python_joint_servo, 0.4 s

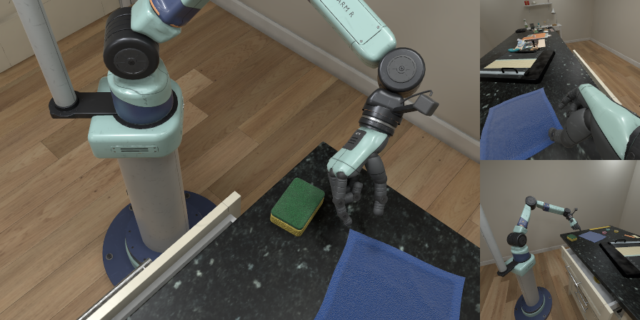R joints -5 46 -55 81 -19 62 147, 449 -438 986, 20 -62 -75, -95 -31 0, 26, tips 15 19 125, 15 75 125, 6 44 75, -10 40 66, -21 39 60. Camera 229 -856 1691, 2 60 -80, 100 -2 1
arm.servo_j([-0.089, 0.796, -0.953, 1.415, -0.337, 1.091, 2.568])
arm.gripper.move(0.026)
arm.move_thumb(0.015, 0.019, 0.125)
arm.move_index(0.015, 0.075, 0.125)
arm.move_middle(0.006, 0.044, 0.075)
arm.move_ring(-0.010, 0.040, 0.066)
arm.move_little(-0.021, 0.039, 0.060)

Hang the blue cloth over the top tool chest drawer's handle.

arm.servo_j([-0.040, 0.906, -0.933, 1.397, -0.302, 1.027, 2.639])
arm.move_thumb(0.015, 0.018, 0.125)
arm.move_index(0.015, 0.076, 0.125)
